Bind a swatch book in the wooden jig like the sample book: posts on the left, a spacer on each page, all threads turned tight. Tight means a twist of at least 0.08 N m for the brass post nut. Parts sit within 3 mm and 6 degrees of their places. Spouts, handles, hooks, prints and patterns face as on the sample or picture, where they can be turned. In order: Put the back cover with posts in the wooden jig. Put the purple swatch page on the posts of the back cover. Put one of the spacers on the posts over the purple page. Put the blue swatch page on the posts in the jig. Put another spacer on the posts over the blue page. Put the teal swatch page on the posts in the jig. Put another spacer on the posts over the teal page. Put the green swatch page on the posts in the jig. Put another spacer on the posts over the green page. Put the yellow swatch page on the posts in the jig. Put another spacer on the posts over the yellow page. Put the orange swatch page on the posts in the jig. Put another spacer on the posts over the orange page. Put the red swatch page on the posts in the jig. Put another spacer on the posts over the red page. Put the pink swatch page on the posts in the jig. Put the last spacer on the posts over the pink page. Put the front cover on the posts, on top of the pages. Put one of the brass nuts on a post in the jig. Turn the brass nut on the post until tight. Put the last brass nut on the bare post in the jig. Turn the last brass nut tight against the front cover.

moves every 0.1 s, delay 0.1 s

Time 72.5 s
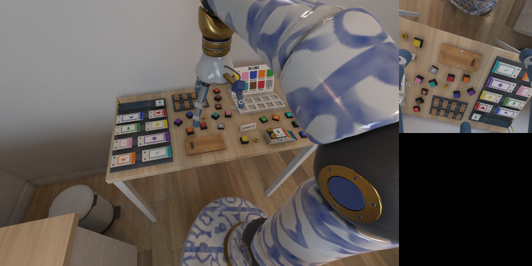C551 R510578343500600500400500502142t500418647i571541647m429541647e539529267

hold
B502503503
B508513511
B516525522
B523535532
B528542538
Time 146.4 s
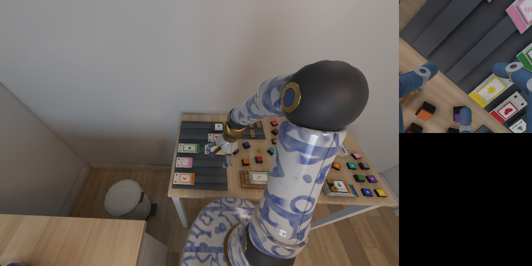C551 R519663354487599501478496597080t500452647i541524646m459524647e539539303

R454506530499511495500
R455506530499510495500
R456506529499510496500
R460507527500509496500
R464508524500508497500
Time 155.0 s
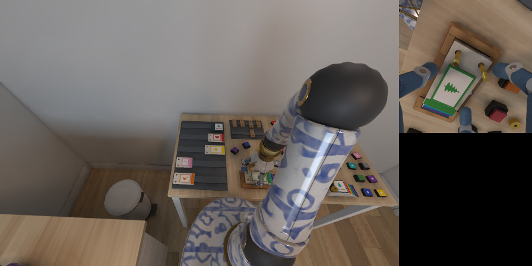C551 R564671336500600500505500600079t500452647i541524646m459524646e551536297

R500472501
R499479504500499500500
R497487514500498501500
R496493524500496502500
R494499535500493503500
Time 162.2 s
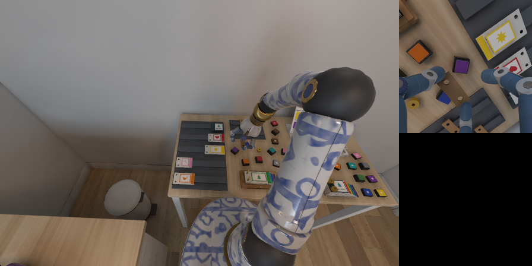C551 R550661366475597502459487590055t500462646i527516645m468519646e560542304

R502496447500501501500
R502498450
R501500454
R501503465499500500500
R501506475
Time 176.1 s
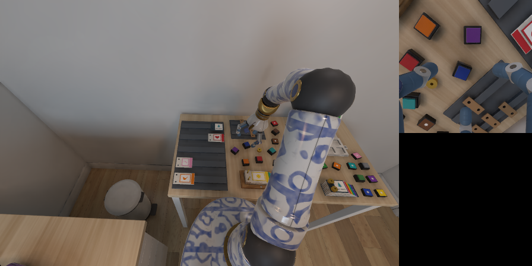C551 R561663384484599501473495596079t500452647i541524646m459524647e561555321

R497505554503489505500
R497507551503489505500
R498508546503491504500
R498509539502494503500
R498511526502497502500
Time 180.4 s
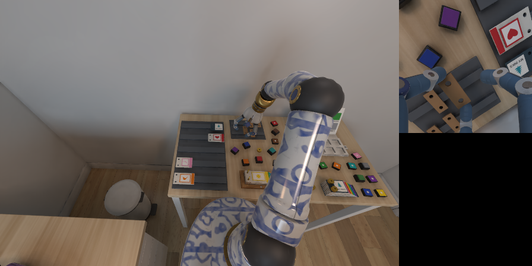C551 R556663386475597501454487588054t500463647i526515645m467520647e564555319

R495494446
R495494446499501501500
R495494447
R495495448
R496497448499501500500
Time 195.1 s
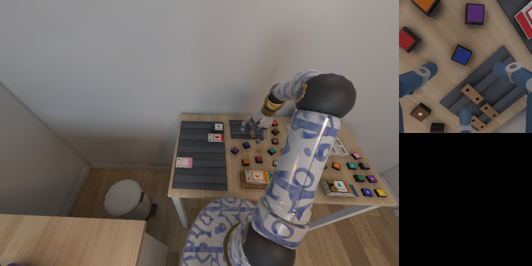C551 R568663390482598501469493595080t500451647i542524647m459524647e566560324

R505506551503489505500
R504508545502491504500
R503509538502494503500
R502510526
R501510513
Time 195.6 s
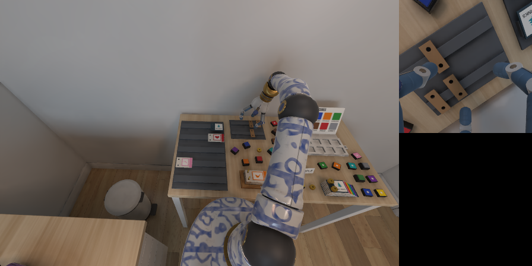C551 R570667414474597500455488588080t500451647i542524647m459524647e569586338

R501506505
R500502502
hold
hold
R500499492497500500500
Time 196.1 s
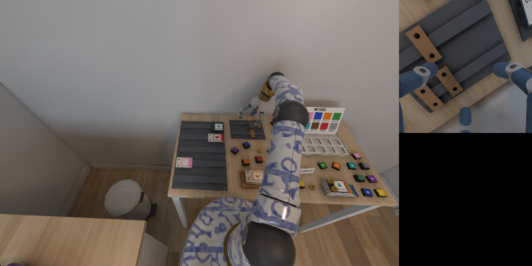C551 R571669416474597501455487588080t500451647i542524647m459524647e569589339

R499499484494499500500
R498499479492499500500
R498500478491500500500
R499504484494500501500
R499509492497500501500
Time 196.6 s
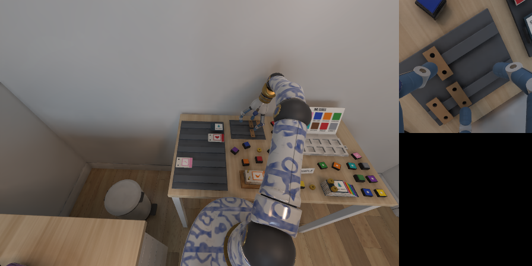C551 R570670407474596489454498589080t500451647i542524647m459524647e569585338

R500511497
R500510499
hold
R500502500
hold
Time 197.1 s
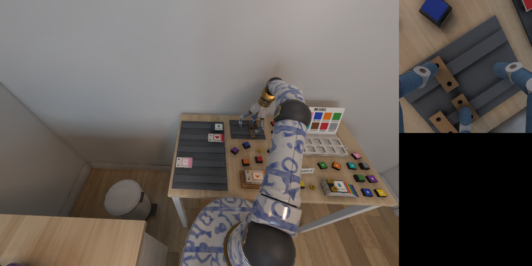C551 R570674406474596488454499589080t500451647i542524647m459524647e569587338

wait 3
R500501500m499501500
R500502500
R500503500
R499503499
R499499500m497501501
R500499500
Rm498501501
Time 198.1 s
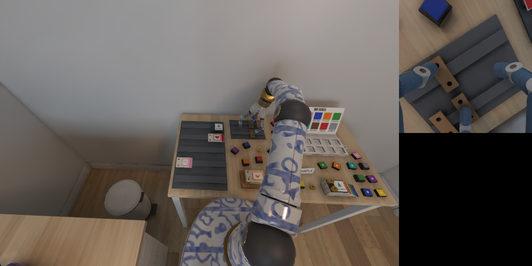C551 R570674406474596488454499589080t500451647i542524647m458524646e569587338

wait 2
Rm499500500
R499501500
R499501501
R500501501
R500501502
hold
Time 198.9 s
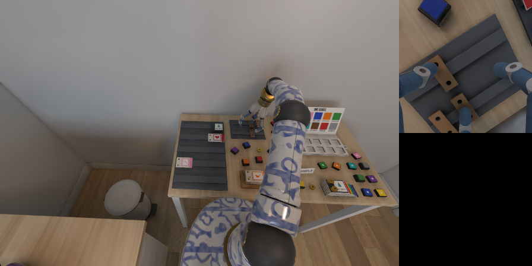C551 R570674406474596488454499589080t500451647i542524647m459523646e569588339

hold
R500498501
R500493501m498502501
R500491504501500500500
R501493509503500500500m501500500
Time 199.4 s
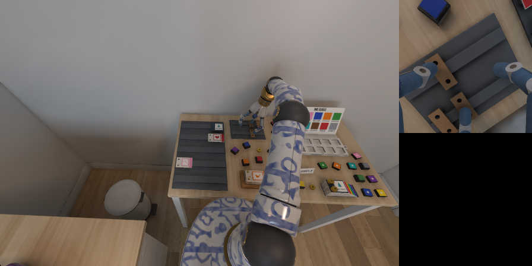C551 R570672407474596488454499589081t500451647i542524647m457524647e569588339

R502498514505500500500
R502502517507500499500
R502503517507500499500
R502503515506500500500
R501502510505501500500
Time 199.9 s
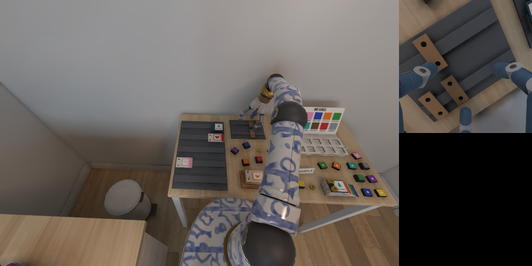C551 R571672415474597498454490588080t500451647i542524647m458524647e569592340

R501500504
hold
hold
R501505499500499500500t500503500i498499500m502499500
R501510499t500505500i496497500m504497500
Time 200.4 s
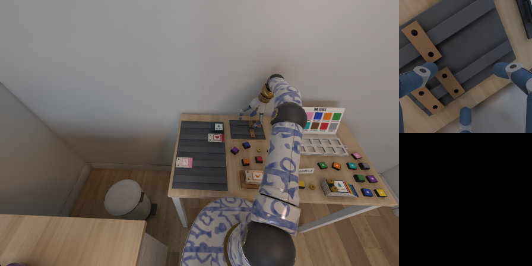C551 R571673417474597501455487588080t500452647i542524647m458524647e569592340

R500511500500499500500t500505500m504497500
R500510499t500503499i496497499m504497499
R500508499t500502500i498499500m502499500
R500507500
hold
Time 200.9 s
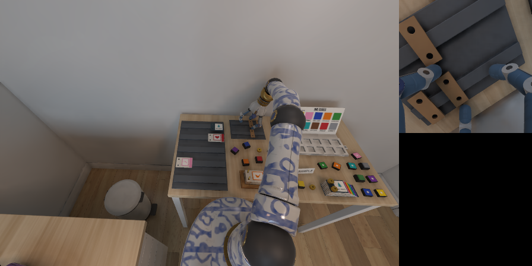C551 R571678417474597501454487588069t500457647i537521647m463521646e570594340

hold
Rm499501500
hold
Rt500503500i497499500m502499500
Rt500505500i495498500m504498500
Rt500505500i495497500
Rt500505500i495497500m504497500
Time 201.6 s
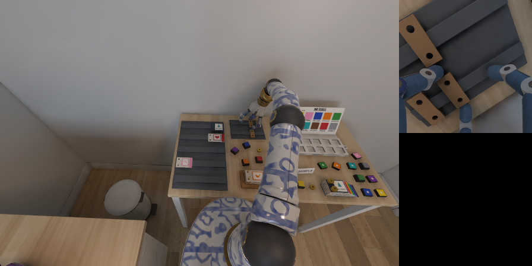C551 R572678417475597501454487588062t500461647i533519647m466520646e569594341

Rt500501499i499499499m500499500
Rt500504499i496497498m504497499
Rt500505499i496497499m505496499
R500501500i496498499
Rm505496499
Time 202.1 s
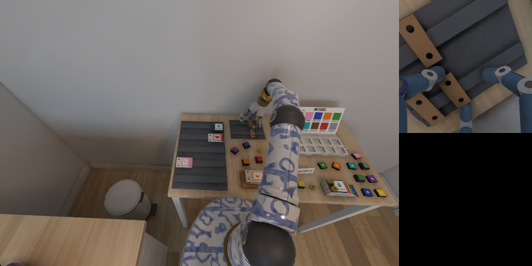C551 R572678417475597501454487588056t500462646i528516645m468520646e569594341

Rt500505499
hold
hold
R499494500i499499500m504494499
R499487500
R499479496
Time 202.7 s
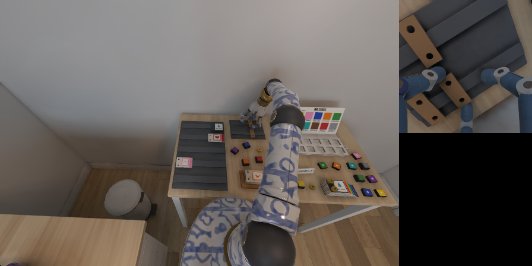C551 R571677417474597501454487588054t500463646i527515645m468521646e569593340

R498476490
R496478478
R493483466
R490488456499501501500
R488492451
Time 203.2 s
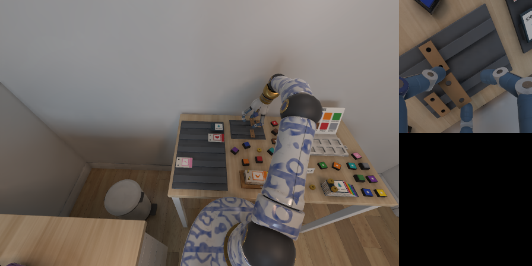C551 R569666405475597501454487588054t500463646i526515645m468520646e570570329

R487493449
R487493447499501500500
R487493448
R488494449
R488494448m503493499
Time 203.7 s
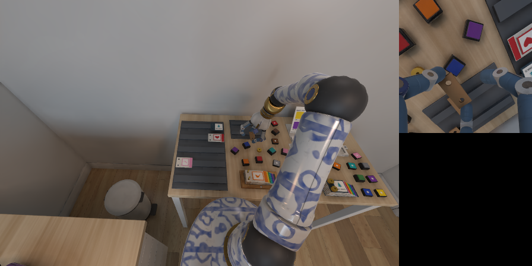C551 R562663377475597502455487589054t500463646i526515645m468520646e567549311

R487494448499501501500
R487495449
R487497450
R488498451499500500500
R489499455
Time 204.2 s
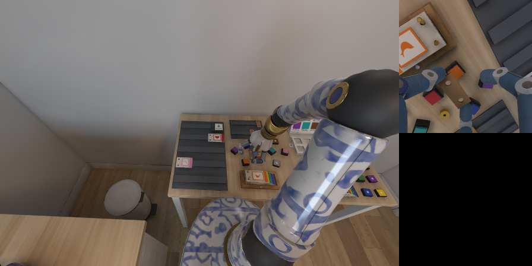C551 R555660348475597502457487589054t500463646i526515645m467520646e560537293

R491503464
R494506476499501501500
R496509487
R499511495
R500507499
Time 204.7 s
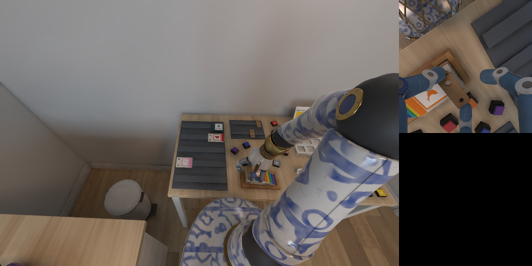C551 R552663333474597502457487590054t500463646i526515645m467520646e559535289

hold
R500500500
hold
hold
hold
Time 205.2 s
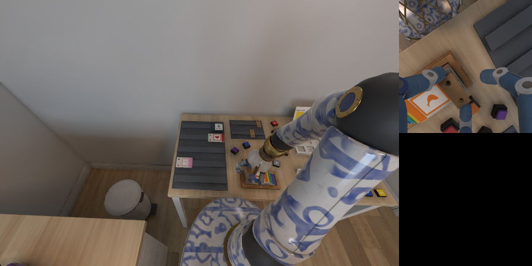C551 R552665333474597501457487590054t500463646i526515645m467520646e559535289

R500500501500498500500
R500501501500497500500
R500503500
R500505500
R500507500
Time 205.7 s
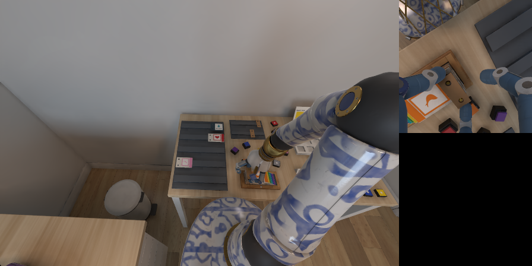C551 R552666333474597501455487588054t500463646i526515645m467520646e560536291

R500509500
R500510500
R500508499
R500504500
R500501500
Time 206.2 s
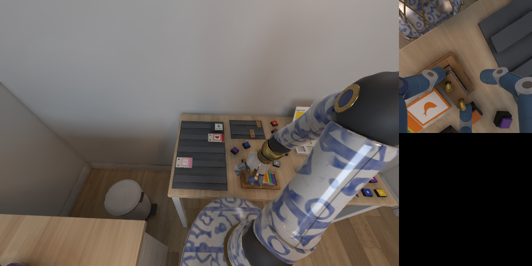C551 R552670333474597501455487588054t500463646i526515645m467520646e563538294

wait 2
Rt500502500m503497499
Rt500501500m501500500
Rt500499500i501501500m499500500
Rt500498500i502501500m498500500
Rt500498500i503502500m497501500
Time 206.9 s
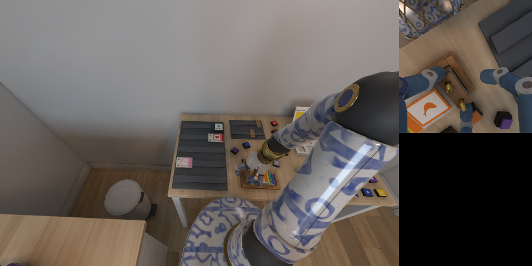C551 R552670333474597501455487588057t500461647i527515645m466521646e563538294

Rt500497500i503502500m497501500
Rt500492500i511507501m493504500
Ri512507501m494503500
Ri510506501
hold
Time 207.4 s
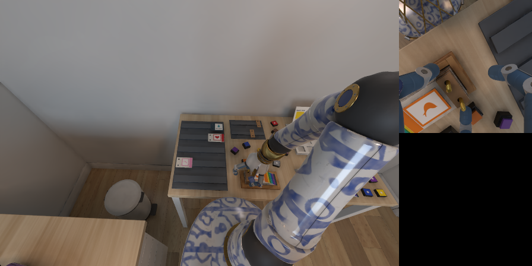C551 R552670333474597501455487588077t500453647i539522646m459524646e563538294

hold
Ri502501500
R500497500
R500491500
R500484500
R500478500
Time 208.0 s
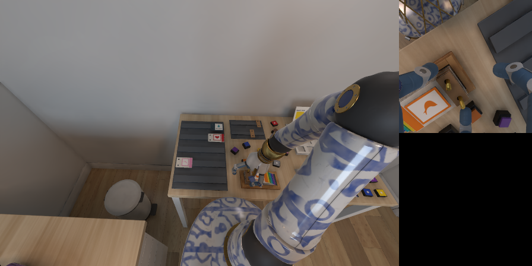C551 R552668333474597501455487588079t500452647i542524646m459524646e560536291

R498479504
R495485510500501499500
R491493519500504498500
R486500529499507497500
R482504537498510496500
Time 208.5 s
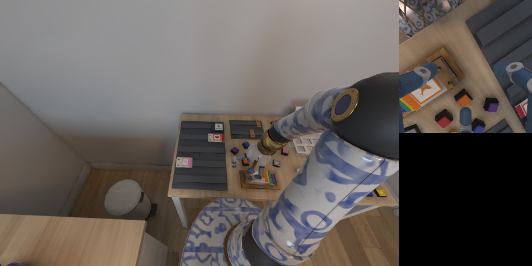C551 R549660339477597502459489590079t500452647i542524646m459524646e556535290

R480506542498512494500
R478507545499512494500
R478507546499512494500
R478507546499513494500
R477507546499513494500
